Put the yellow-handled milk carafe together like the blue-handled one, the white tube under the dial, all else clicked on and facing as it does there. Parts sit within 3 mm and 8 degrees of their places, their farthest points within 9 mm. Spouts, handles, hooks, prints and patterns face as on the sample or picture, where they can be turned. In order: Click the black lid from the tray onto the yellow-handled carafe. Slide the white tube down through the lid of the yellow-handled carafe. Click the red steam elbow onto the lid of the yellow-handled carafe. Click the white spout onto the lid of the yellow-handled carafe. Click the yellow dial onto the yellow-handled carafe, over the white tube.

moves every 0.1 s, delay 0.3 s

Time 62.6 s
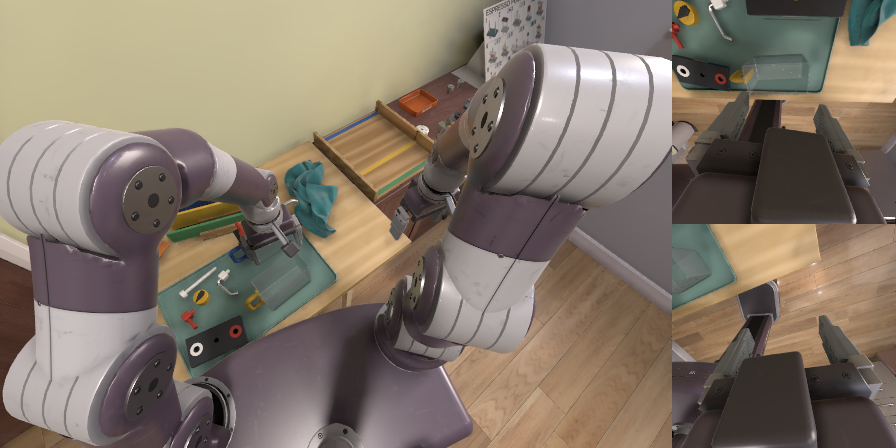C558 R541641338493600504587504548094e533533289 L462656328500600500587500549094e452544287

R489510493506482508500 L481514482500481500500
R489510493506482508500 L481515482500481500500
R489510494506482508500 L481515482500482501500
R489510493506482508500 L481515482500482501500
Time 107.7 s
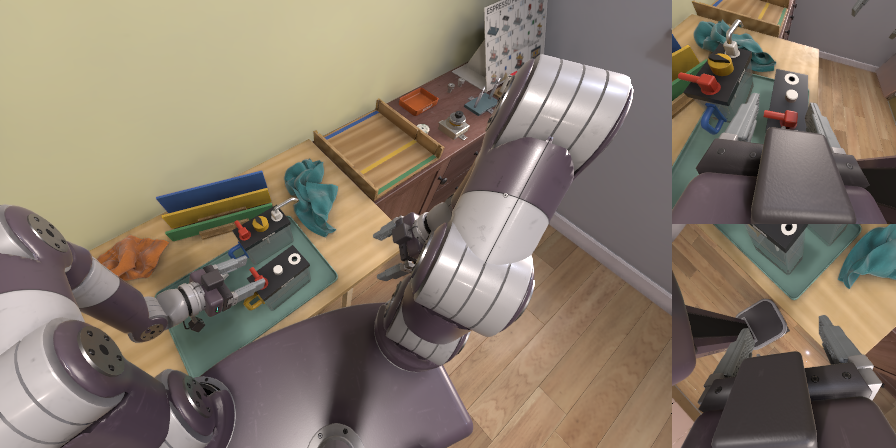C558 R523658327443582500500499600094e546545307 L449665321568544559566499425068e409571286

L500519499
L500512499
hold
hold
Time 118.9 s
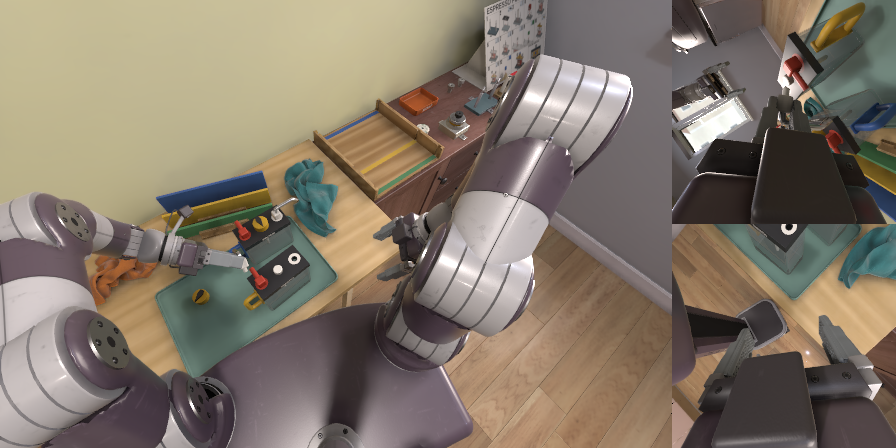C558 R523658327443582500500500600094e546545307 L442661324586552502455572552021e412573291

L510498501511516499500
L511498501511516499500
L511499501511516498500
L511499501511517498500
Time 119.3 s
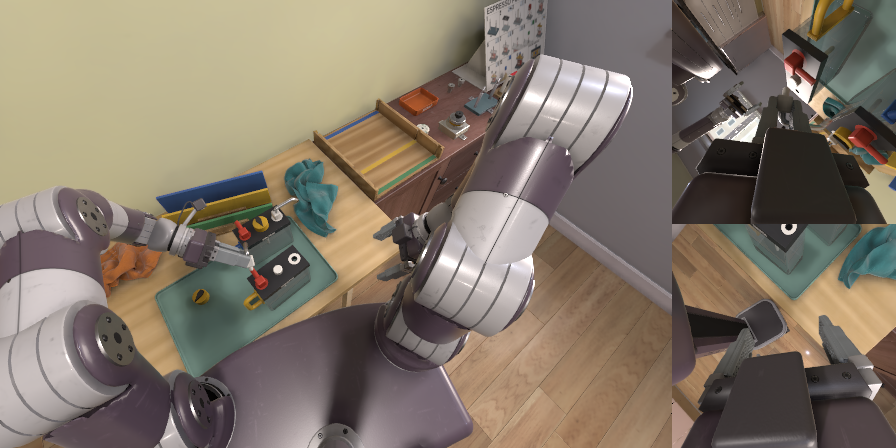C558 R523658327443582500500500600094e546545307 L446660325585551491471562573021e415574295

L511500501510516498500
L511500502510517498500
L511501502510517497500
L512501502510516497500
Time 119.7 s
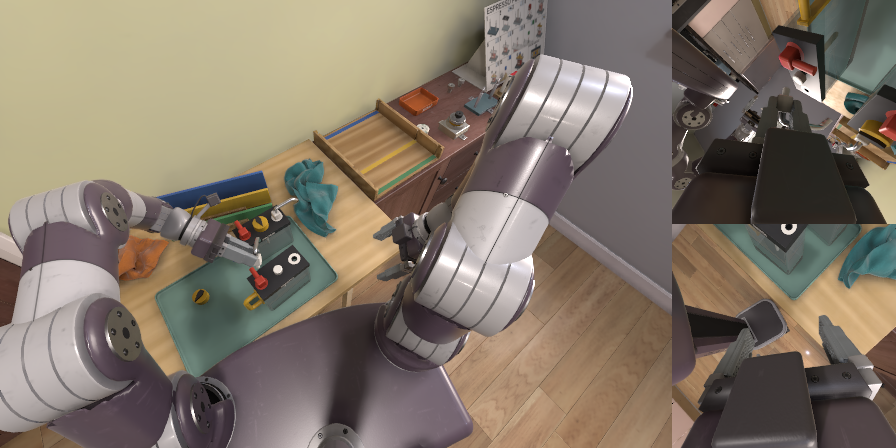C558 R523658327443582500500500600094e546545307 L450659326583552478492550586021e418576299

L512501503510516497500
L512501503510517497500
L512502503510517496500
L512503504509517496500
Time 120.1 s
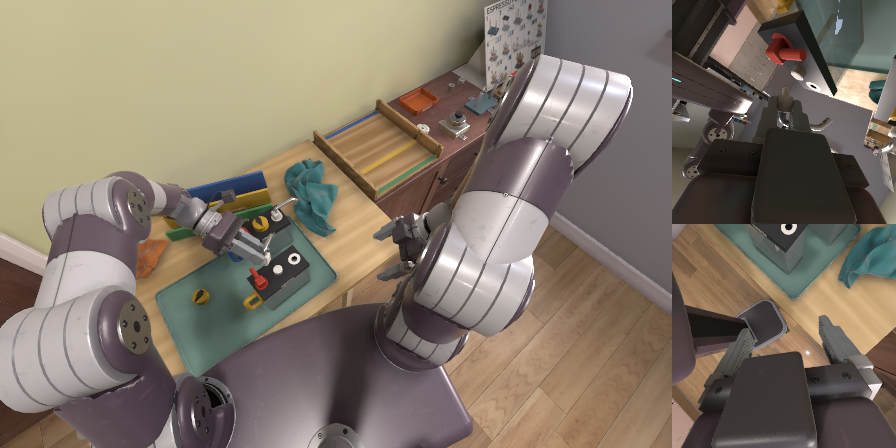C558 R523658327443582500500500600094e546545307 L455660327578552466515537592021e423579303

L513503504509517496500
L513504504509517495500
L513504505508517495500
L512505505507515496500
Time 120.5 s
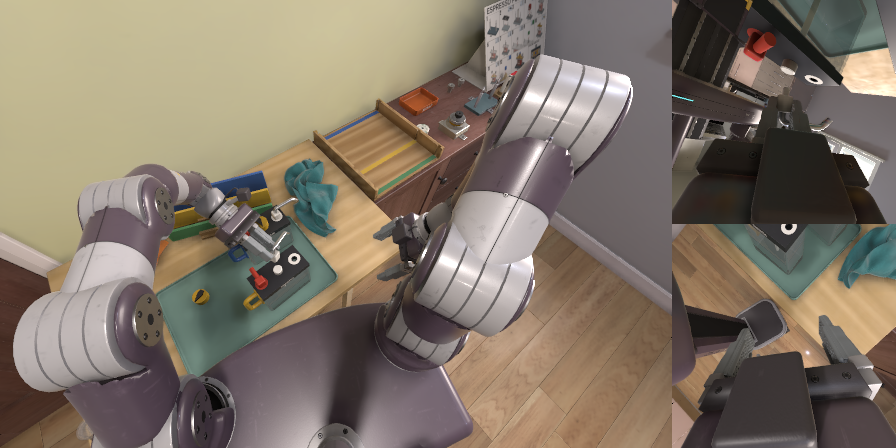C558 R523658327443582500500500600094e546545307 L460661329571554454540523589021e428582307

L507503502505510497500
hold
hold
L499499498
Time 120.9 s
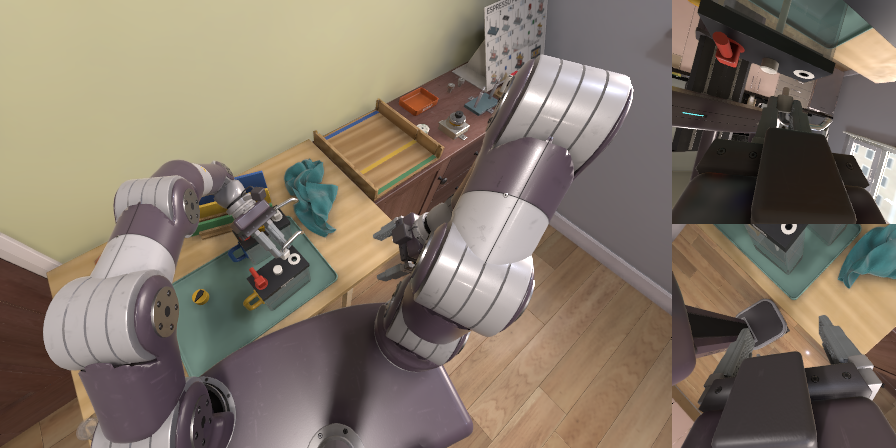C558 R523658327443582500500500600094e546545307 L465664332563555444560511579021e434587312

hold
L500499499
L503501501502504499500
L508504503505510497500
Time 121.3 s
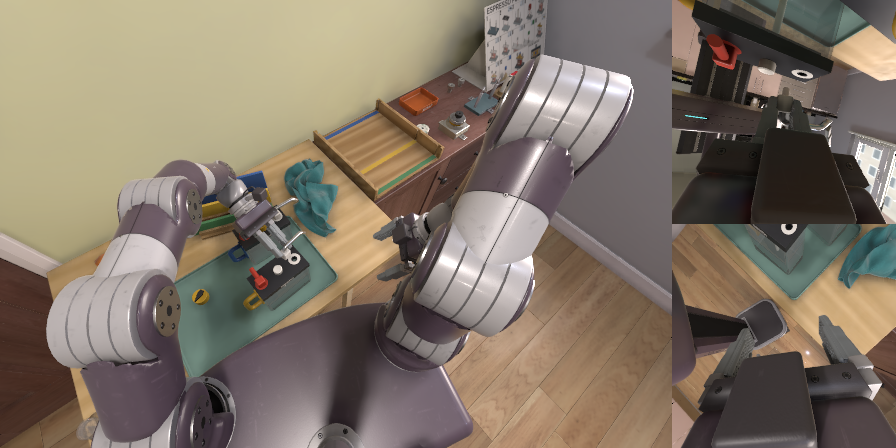C558 R523658327443582500500500600094e546545307 L465664332562555444562510578021e435588312

L510508504506513497500
L508511503505511497500
L505510501503507498500
L502505500502503499500
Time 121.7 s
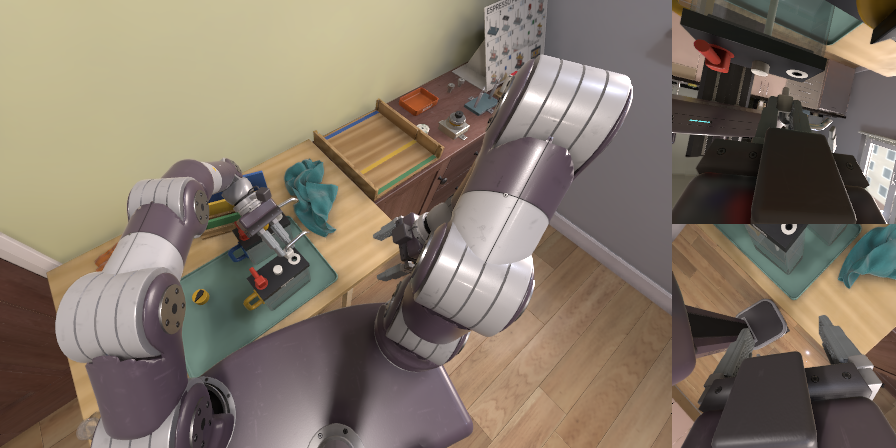C558 R523658327443582500500500600094e546545307 L468665333558556441569505572021e437589313

L500501499
hold
hold
hold
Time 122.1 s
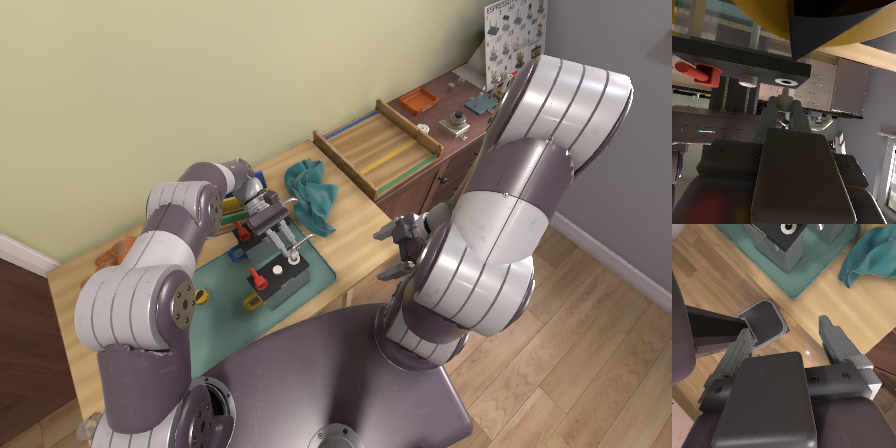C558 R523658327443582500500500600094e546545307 L469668334554557438575501566021e440594315

hold
hold
L498499498
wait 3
L499502498
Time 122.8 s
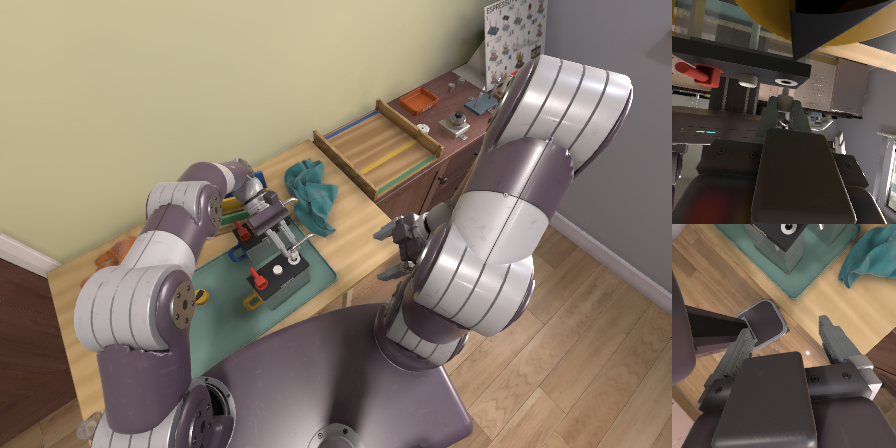C558 R523658327443582500500500600094e546545307 L469668334554557438575500566021e440594315

L499506498
L499507498
L499506498
hold
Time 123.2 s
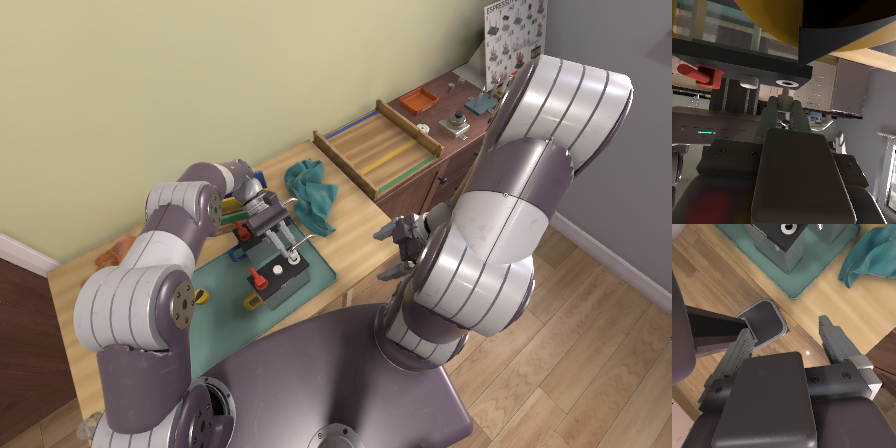C558 R523658327443582500500500600094e546545307 L469669334554557438575501566021e439594315

hold
hold
L499504499
L499508499
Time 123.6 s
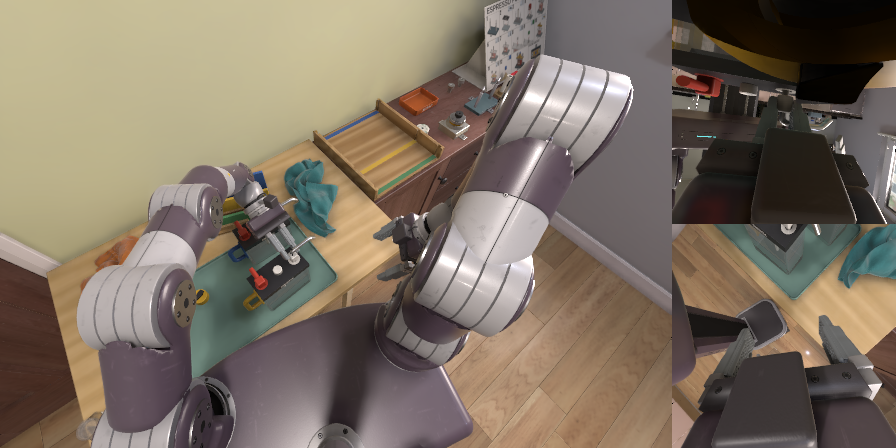C558 R523658327443582500500500600094e546545307 L469671333554557438575500566021e439596316

L499510499501501501500
L500511498503501502500
L500511498
L500510498502500502500
hold
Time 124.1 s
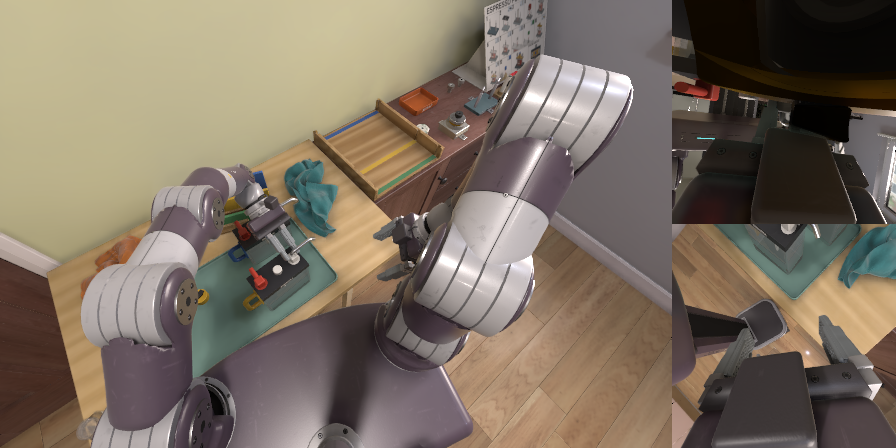C558 R523658327443582500500499600094e546545307 L469673334554556438575501566021e439598317

hold
hold
L499501498500500500500
L499496498499500499500
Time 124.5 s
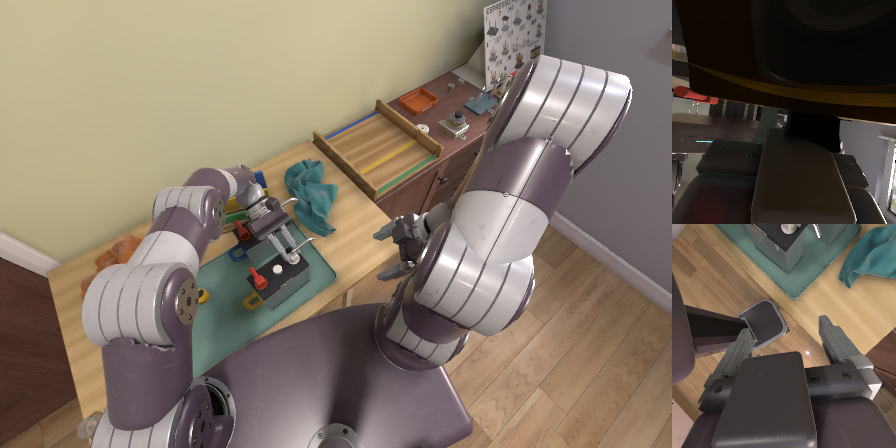C558 R523658327443582500500499600094e546545308 L469674334553558438575501566021e439598317

L499494499
L500495499
hold
hold
hold
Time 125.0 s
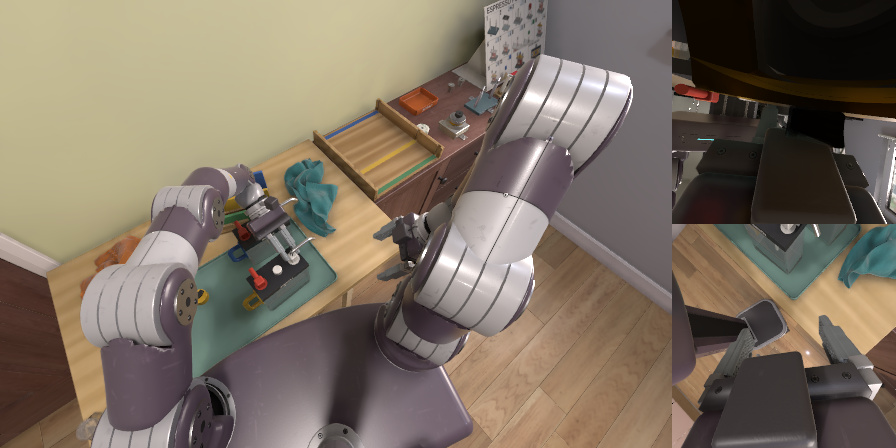C558 R523658327443582500500500600094e546545307 L469673333554557438575501566021e439597316

L499499499
hold
hold
L499494498
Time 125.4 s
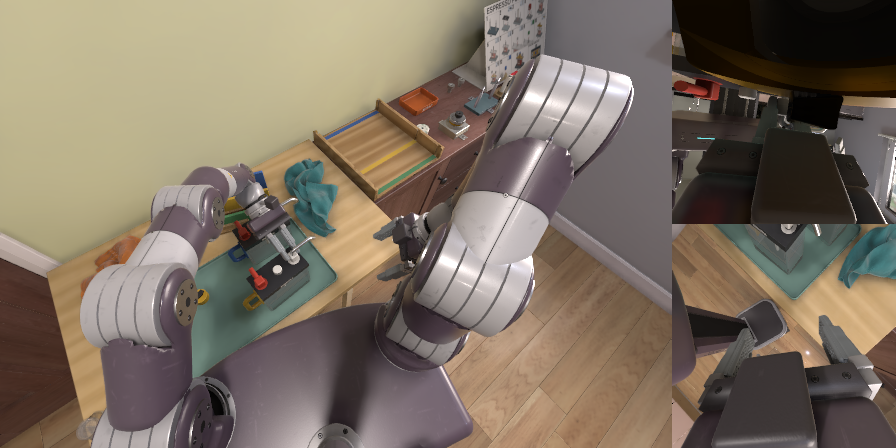C558 R523658327443582500500500600094e546545307 L469673334554557438575501566021e439597316

L500489498
L500490498
hold
L499498499
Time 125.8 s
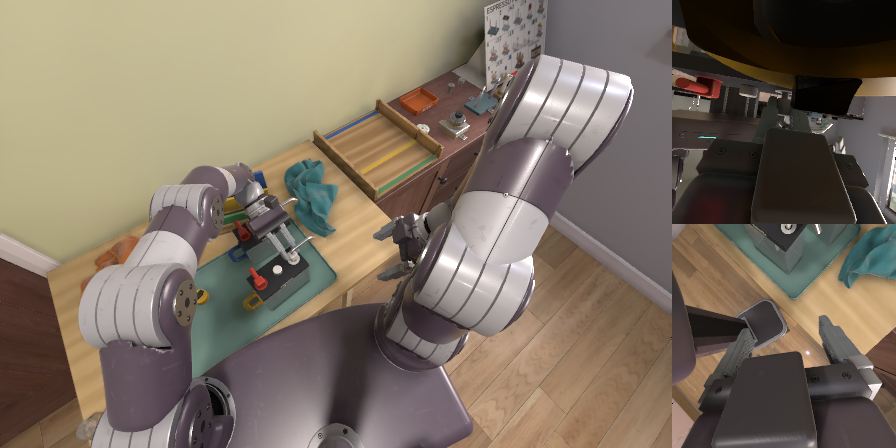C558 R523658327443582500500500600094e546545307 L469671333554557438575501566021e439596316

hold
hold
hold
L500502499
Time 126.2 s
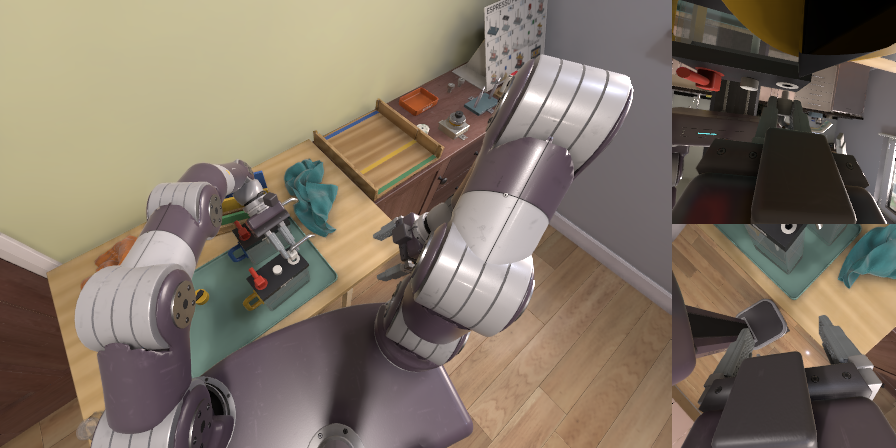C558 R523658327443582500500500600094e546545307 L469669333554557438575501566021e439595316

L499505500501500501500
L499507500
L499507499501500500500
L500504498
hold
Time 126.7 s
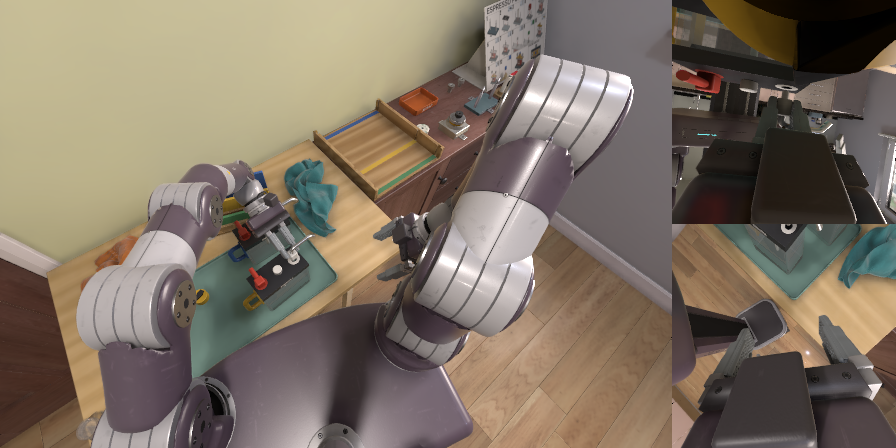C558 R523658327443582500500500600094e546545307 L469671334554557438575501566021e440595316

hold
hold
L499501499
L499503499
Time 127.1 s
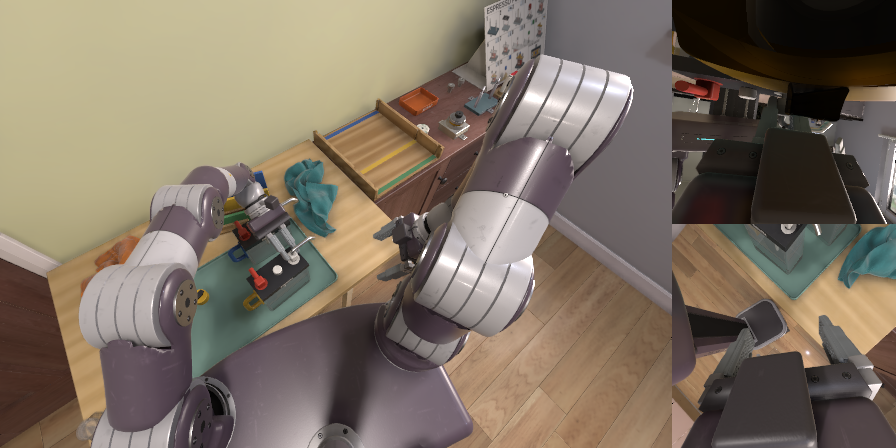C558 R523658327443582500500500600094e546545307 L469673334554558438575500566021e440596316

hold
L499501498500500500510
L499500498500500500506
hold
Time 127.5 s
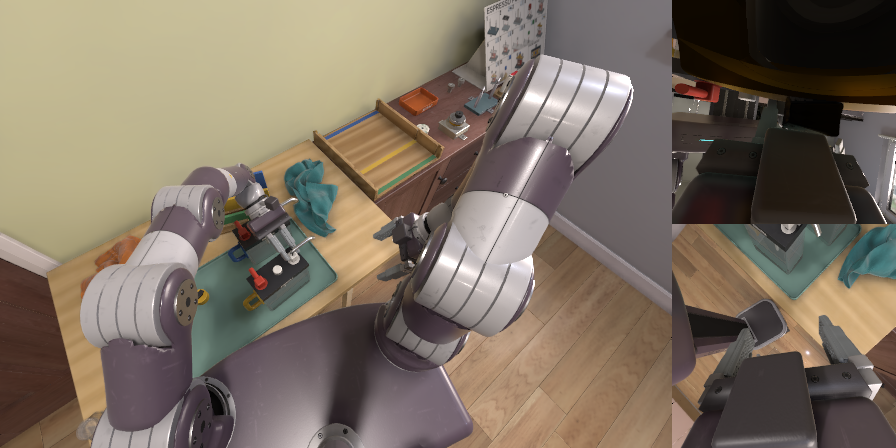C558 R523658327443582500500500600094e546545307 L469674334553558438575500566021e440597316

hold
hold
L499497499
L499496499500500499500
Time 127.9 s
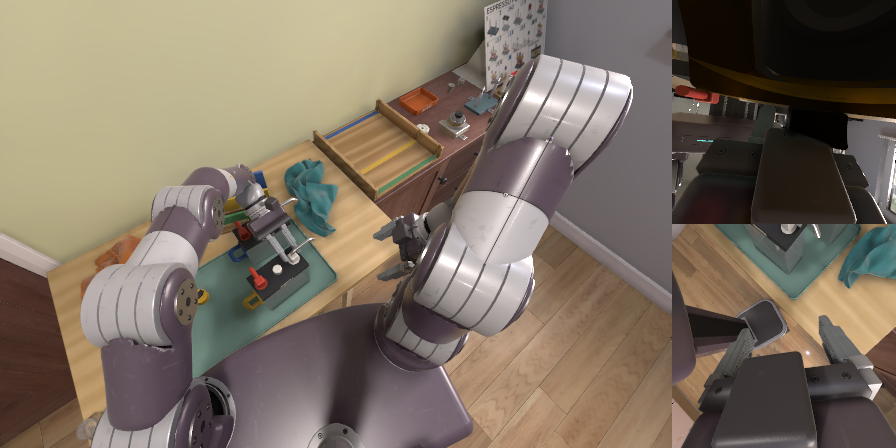C558 R523658327443582500500500600094e546545307 L469674334553558438575500566027e439597316

hold
hold
L500499499500500500473
hold
hold
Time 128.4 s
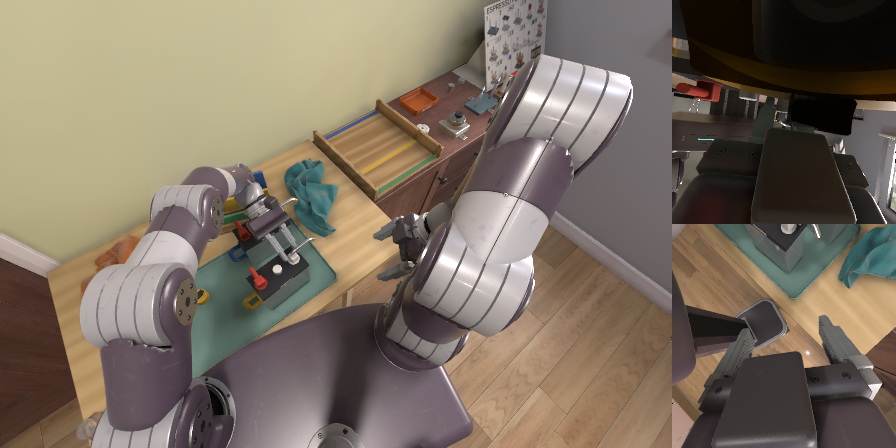C558 R523658327443582500500500600094e546545307 L468673334554557438575500566027e439597316

L499499498
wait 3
L499500499
L499501499499501500500
hold
L499500499500501500514
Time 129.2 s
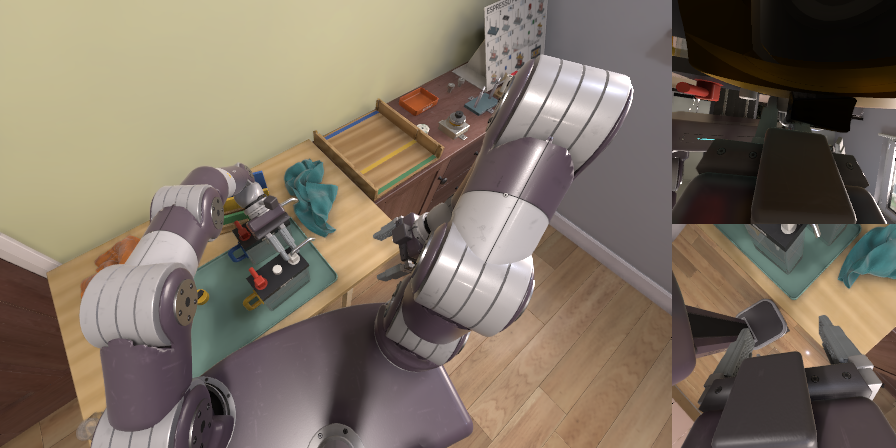C558 R523658327443582500500500600094e546545307 L469673334554557438575500566021e439597316

hold
hold
hold
L499498499
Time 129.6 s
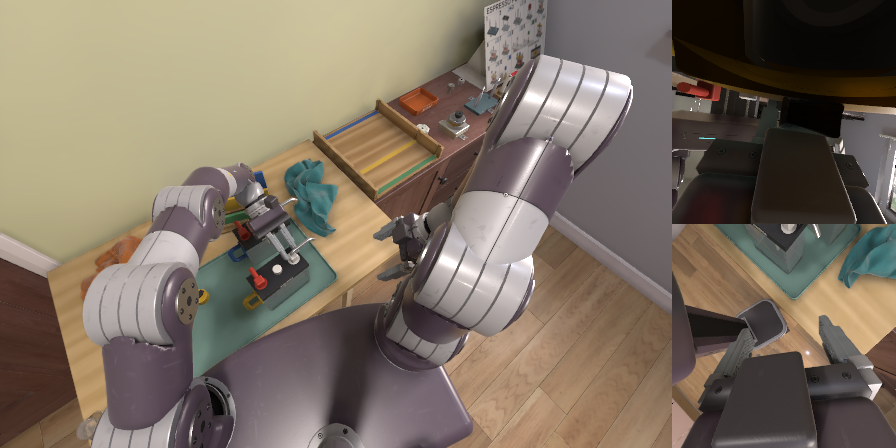C558 R523658327443582500500500600094e546545307 L468673334553557437576501565029e439598317

L493492506
L488486513502500500500
L488485511507499504500
L493486506512499508500
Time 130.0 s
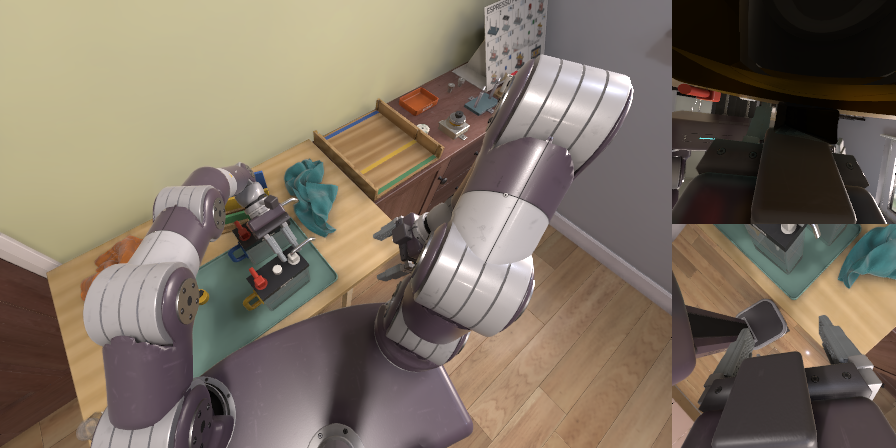C558 R523658327443582500500500600094e546545307 L468673334553557437576501565035e439598317

L497487501514499511500
L500489499515499512500
L500490499516499512500
L499490499516500512465
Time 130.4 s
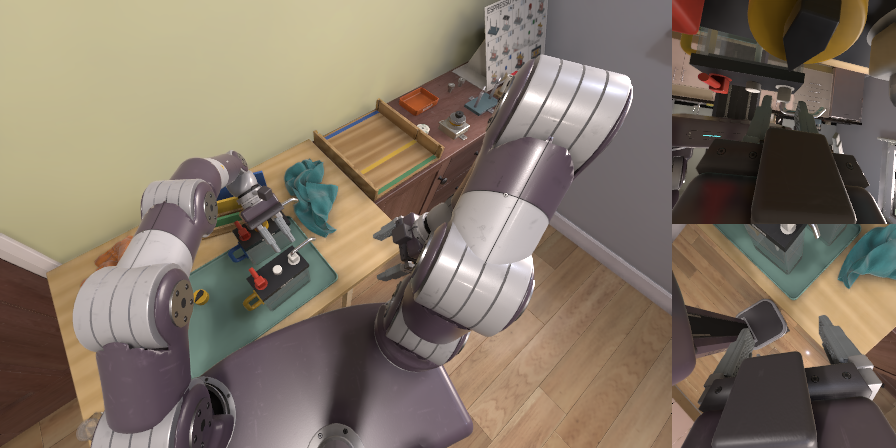C559 R523658327443582500500500600094e546545306 L465668338550565443575499566035e439591315

L501493497516499512500
L505496494516499512500
L508499490516499512500
L509501489515499511500
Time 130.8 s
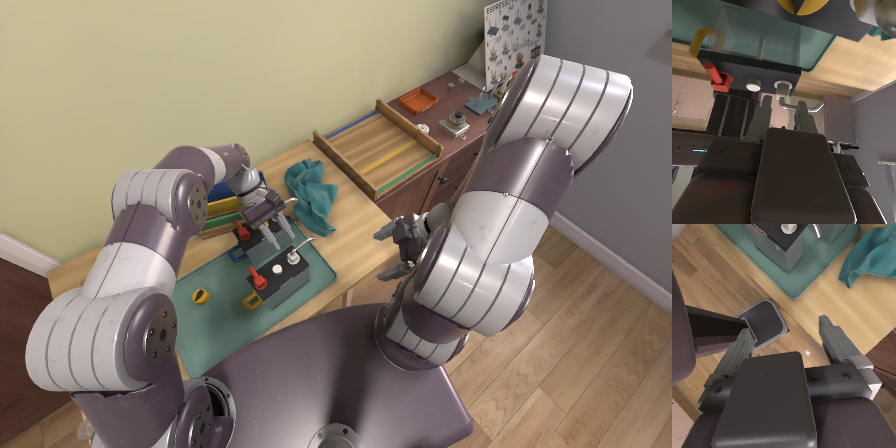C558 R523658327443582500499500600094e546545307 L464664339538584461575497566024e442576306

L508501490513499509500e512482478
L506501493510500507500
Re499501497 L503500496506500504500
L500500497
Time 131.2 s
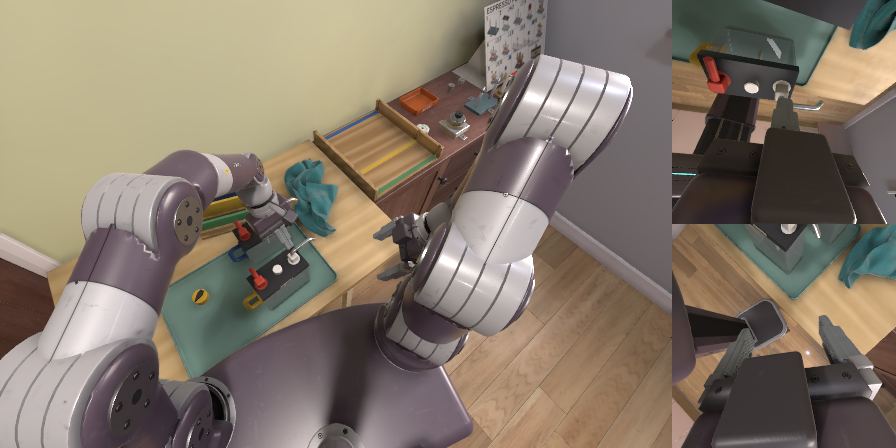C558 R523658327443582500499500600094e546545307 L467664336523596482575494566000e448565293

hold
hold
hold
L499506499
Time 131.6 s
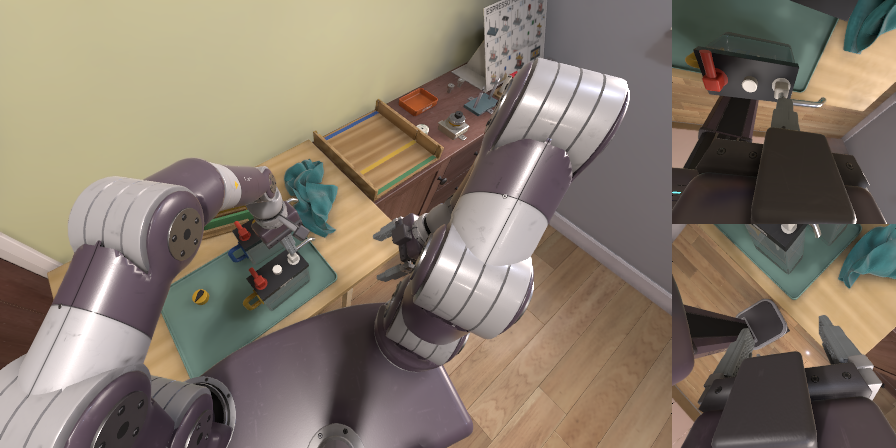C558 R523658327443582500500500600094e545545307 L469665334516598491575493566000e450562289

L499513499
L499517499
L499517499501500501500
L498519498
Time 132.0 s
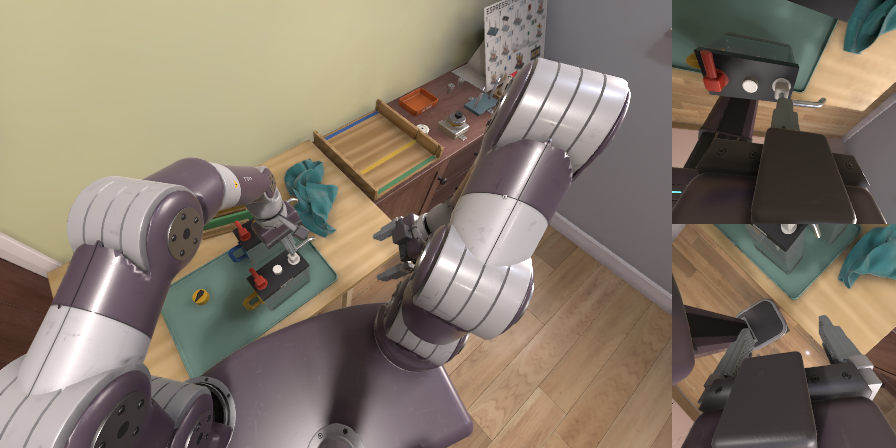C558 R523658327443582500500499600094e545545307 L469666334517598491575493566000e450562289

hold
hold
hold
hold
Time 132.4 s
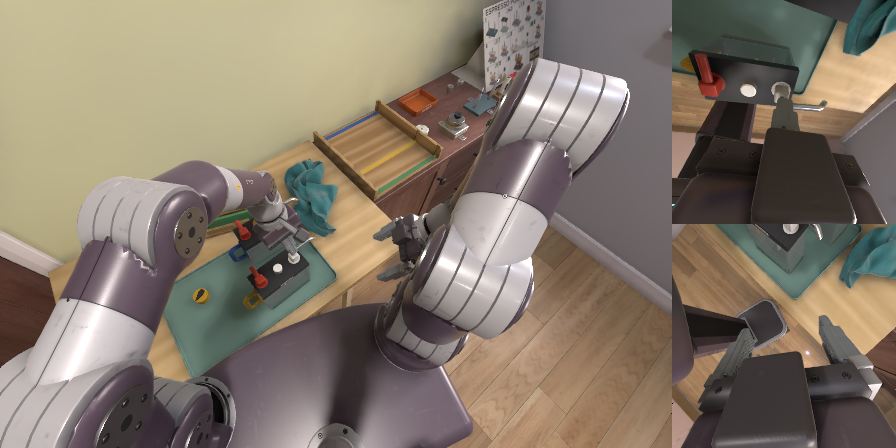C558 R523658328443582500500499600094e545546309 L469668336517598494575491566000e450563292

hold
L498519498
L498520498
hold
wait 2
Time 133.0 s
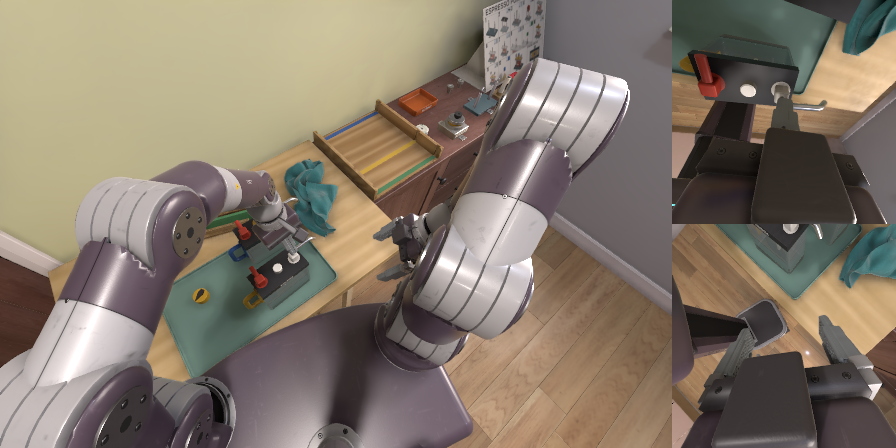C558 R523658327443582500500499600094e545546309 L469668336518598494575491566000e450563292

L498511498
L498501498497500502535
L497495500495500500500
L496489503494500497500
L493489505491501494500
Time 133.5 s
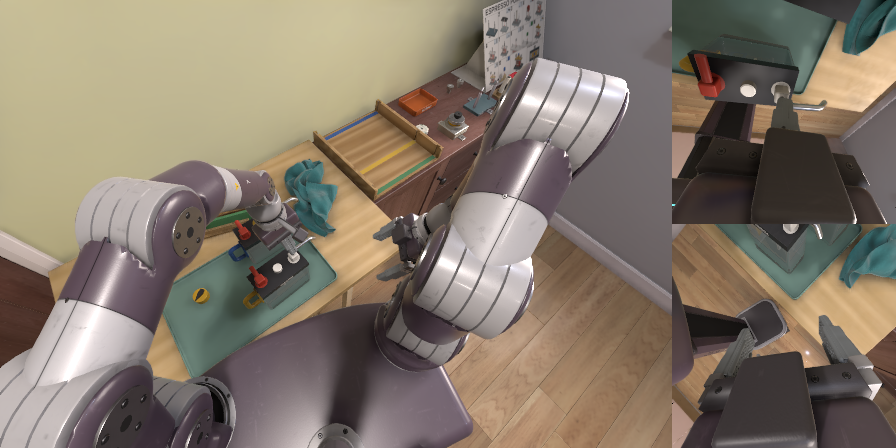C558 R523658328443582500500499600094e545546309 L469667336518598493575491566000e449563292

L491493506488501491500
L490497508486501489500
L490499508485501489500
L494502505485501489500
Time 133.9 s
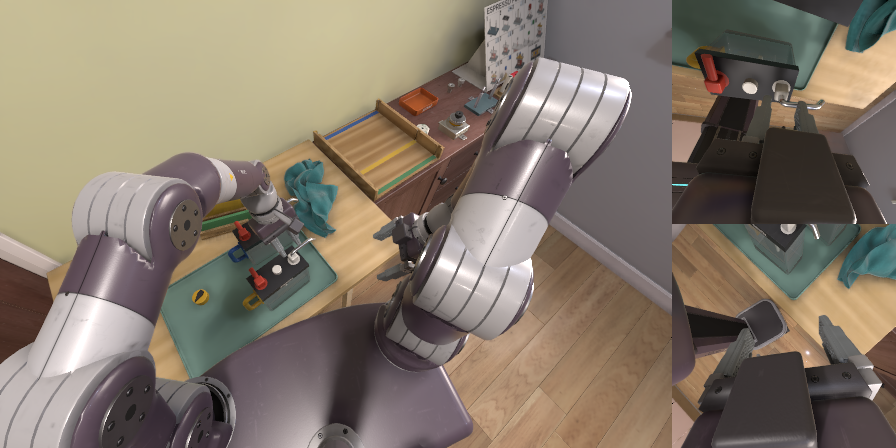C558 R523658327443582500500499600094e545545306 L467664336522596484575494566035e448564293

L497505502485501489500
L499508499485501489500
L500509498486501489500
L500509497486501489500
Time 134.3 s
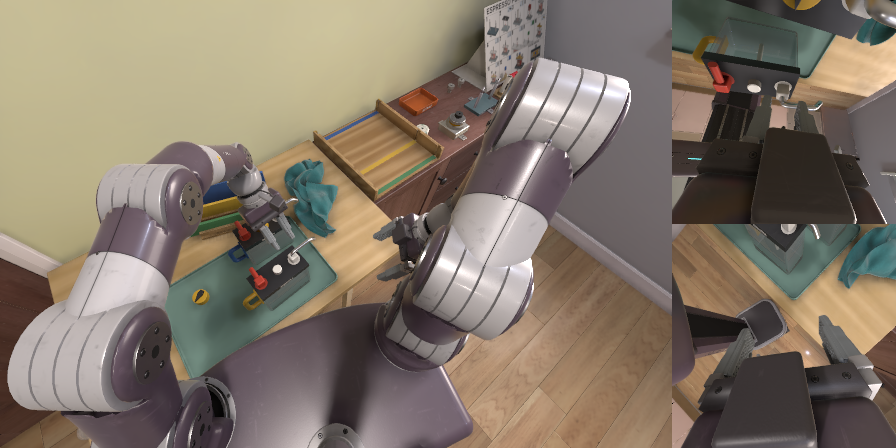C558 R523658327443582500500499600094e546545306 L464664339536586464575496566035e443573304

Re500500500 L500508497486501490500e492529525
L502510495488501491500
L506512491491500493500
L510513487495500496500
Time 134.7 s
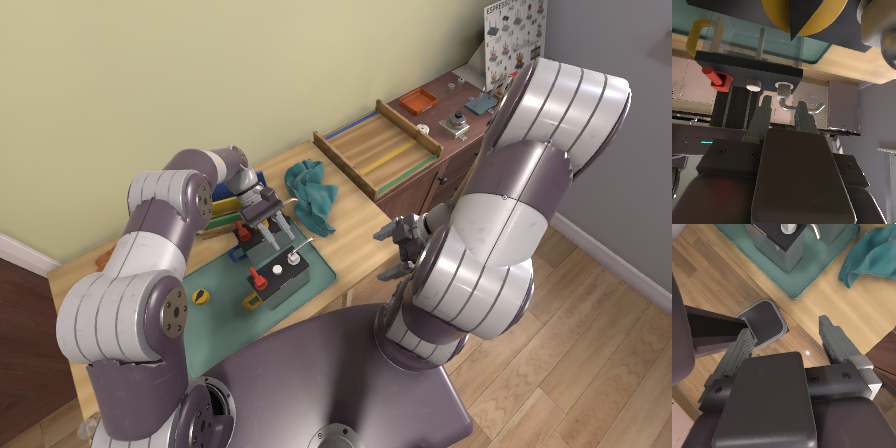C558 R523658327443582500500499600094e545545306 L464667339547570446576499565035e439587314

L511511485
L507507489
hold
L499500499
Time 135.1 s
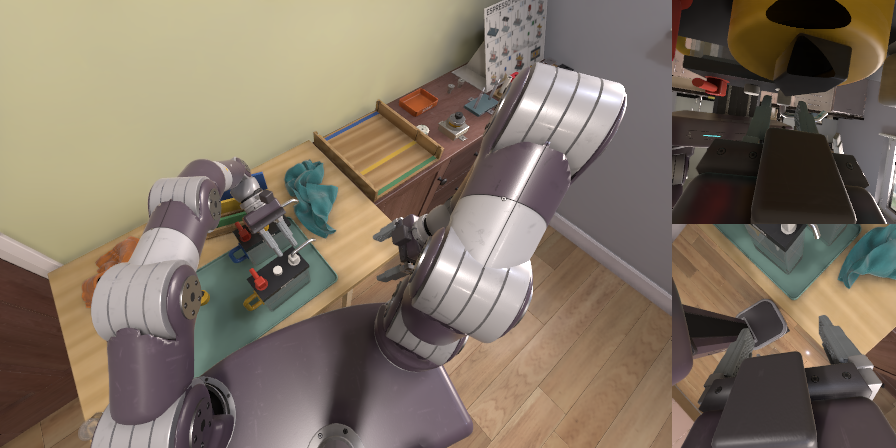C558 R523659326443582500500500600094e546546306 L466672336553557437576500565035e438596319

L499500499500500500465
L499500499
hold
hold
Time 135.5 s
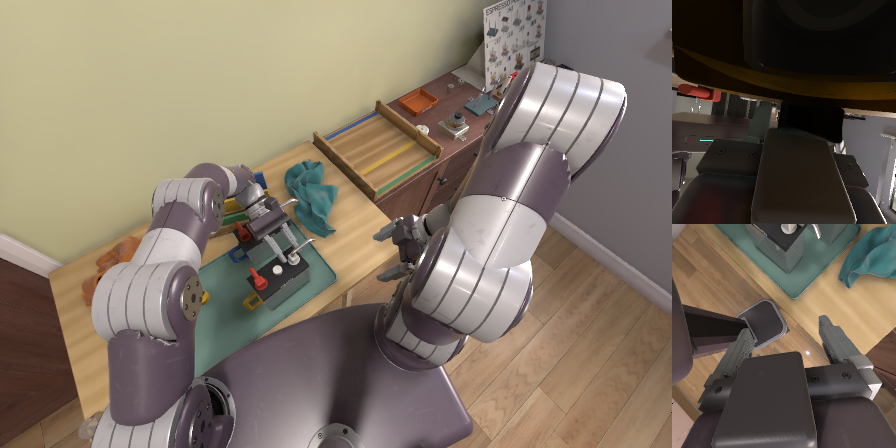C558 R523659327443582500500500600094e545546306 L468674334553557437576500565035e439596319

hold
hold
L500496499
L500494499
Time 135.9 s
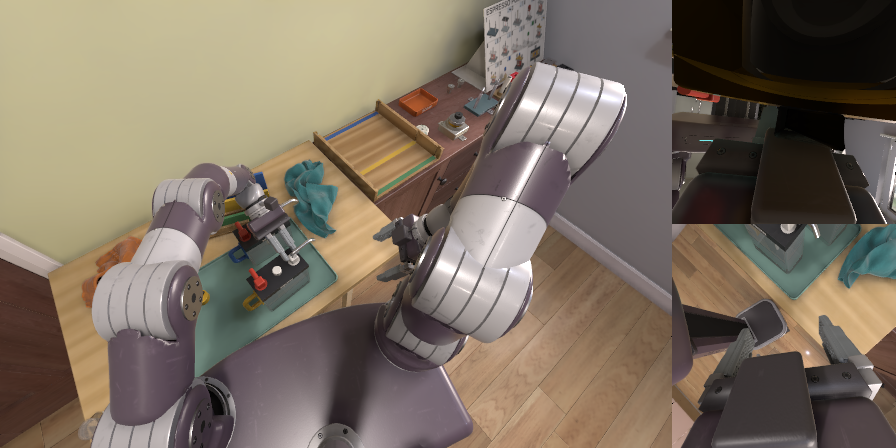C558 R523659327443582500500500600094e545546306 L468674334553556437576501565021e439597319

hold
L499497498
hold
hold
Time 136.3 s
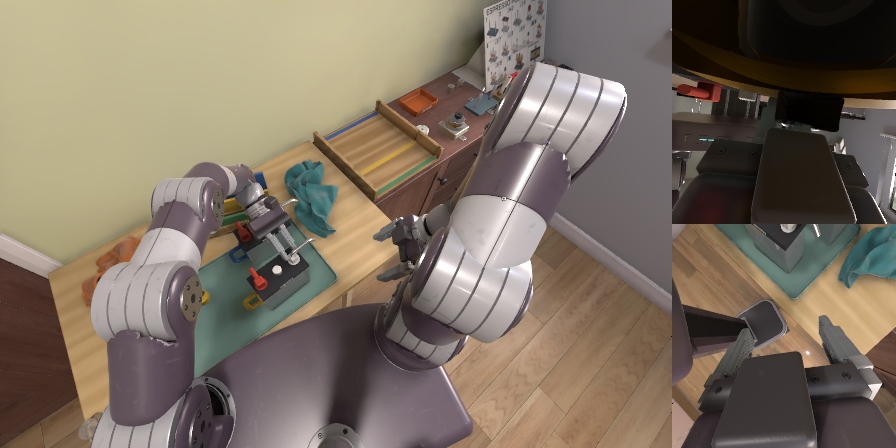C558 R523659327443582500500500600094e546546306 L468674334553557437576500565021e439596319

hold
L499501499
L499503499
hold
L500501498500500500514
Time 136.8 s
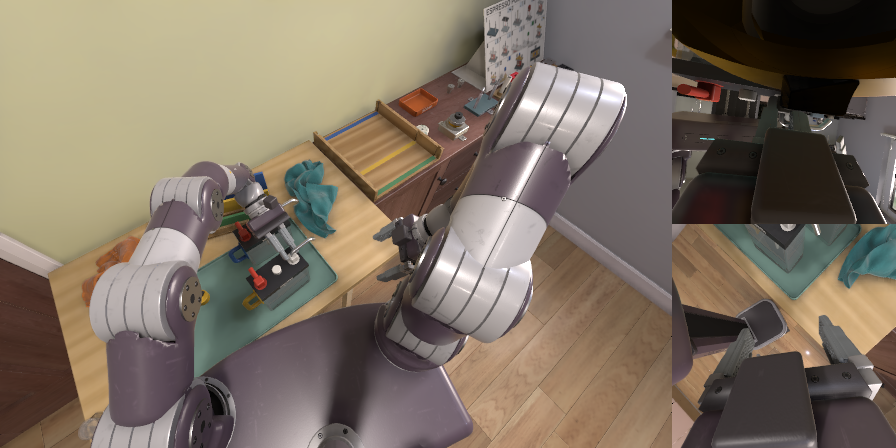C558 R523659327443582500500500600094e546546306 L468673334553557437576500565021e439595319

hold
hold
hold
hold
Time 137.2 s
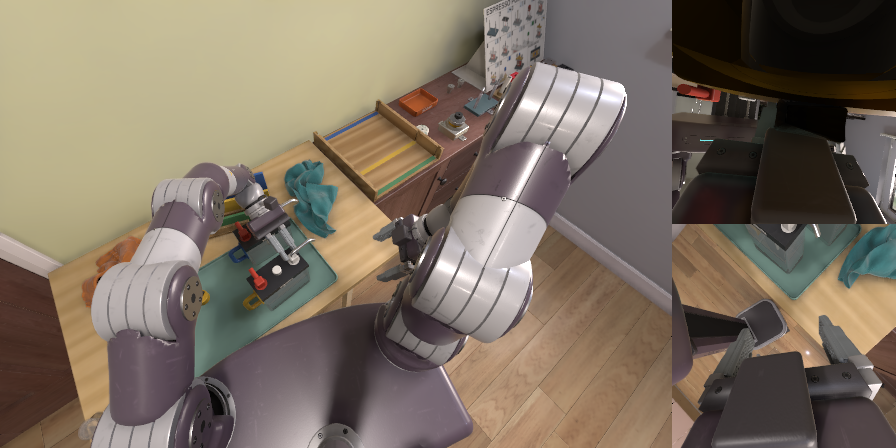C558 R523659327443582500500500600094e546546306 L468674334553557437576500565034e439596319

hold
L492492506500499500500
L484486512499498501500
L482485507496493504500
L484489498494488507500
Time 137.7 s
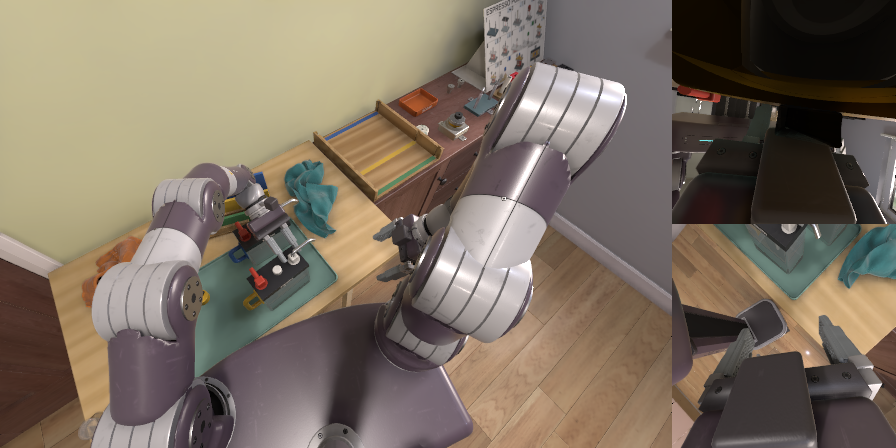C558 R523659327443582500500500600094e546546306 L468674334553556437576500565035e439597319

L486492492493485508500
L488493489493484509500
L489494488492484509500
L489494489492484509500
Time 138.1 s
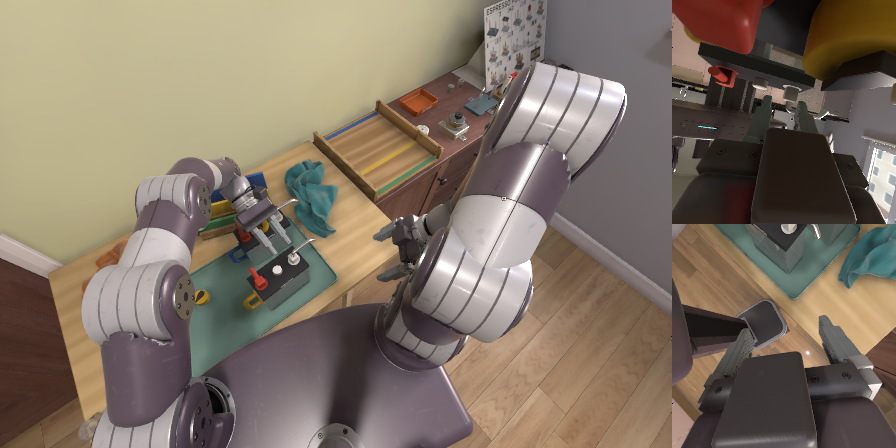C558 R523659327443582500500500600094e546546306 L461669336557557441567509574035e435594318

L489494489492484508500
L488494489492484508500
L488495488491484508500
L489495489491485508500
